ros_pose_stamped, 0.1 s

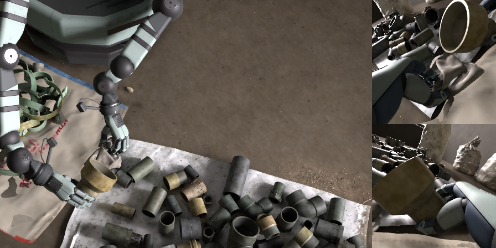R 619 -321 39, 17 59 -79, 95 13 30, 61, tips 13 5 105, 18 78 105, 4 78 105, -10 71 102. L 517 -198 21, 15 -43 -89, -94 -34 1, 23, tips 13 -19 104, 17 -52 105, 3 -57 105, -10 -59 102. Camera 1270 -481 1555, -41 30 -86, 49 87 7
right_pose: {position: {x: 0.6189, y: -0.3213, z: 0.0395}, orientation: {x: -0.589, y: -0.740, z: -0.301, w: 0.124}}
right_gripper: {position: 0.0606}
right_thumb: {thumb_x: 0.0128, thumb_y: 0.0045, thumb_z: 0.1046}
right_index: {index_x: 0.0175, index_y: 0.0775, index_z: 0.1052}
right_middle: {middle_x: 0.0036, middle_y: 0.0779, middle_z: 0.1055}
right_ring: {ring_x: -0.0103, ring_y: 0.0715, ring_z: 0.1022}
left_pose: {position: {x: 0.5174, y: -0.1976, z: 0.0207}, orientation: {x: 0.796, y: -0.557, z: 0.190, w: 0.139}}
left_gripper: {position: 0.0231}
left_thumb: {thumb_x: 0.0131, thumb_y: -0.0192, thumb_z: 0.1043}
left_index: {index_x: 0.0173, index_y: -0.0523, index_z: 0.1053}
left_middle: {middle_x: 0.0033, middle_y: -0.0575, middle_z: 0.1049}
left_ring: {ring_x: -0.0102, ring_y: -0.0595, ring_z: 0.1023}

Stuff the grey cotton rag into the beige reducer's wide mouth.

right_pose: {position: {x: 0.6189, y: -0.3214, z: 0.0399}, orientation: {x: -0.589, y: -0.740, z: -0.301, w: 0.124}}
right_gripper: {position: 0.0460}
right_thumb: {thumb_x: 0.0165, thumb_y: 0.0326, thumb_z: 0.1006}
right_index: {index_x: 0.0167, index_y: 0.0594, index_z: 0.1045}
right_middle: {middle_x: 0.0033, middle_y: 0.0673, middle_z: 0.1043}
right_ring: {ring_x: -0.0104, ring_y: 0.0717, ring_z: 0.1022}
left_gripper: {position: 0.0157}
left_thumb: {thumb_x: 0.0131, thumb_y: -0.0232, thumb_z: 0.1043}
left_index: {index_x: 0.0173, index_y: -0.0473, index_z: 0.1053}
left_middle: {middle_x: 0.0033, middle_y: -0.0535, middle_z: 0.1049}
left_ring: {ring_x: -0.0102, ring_y: -0.0545, ring_z: 0.1023}
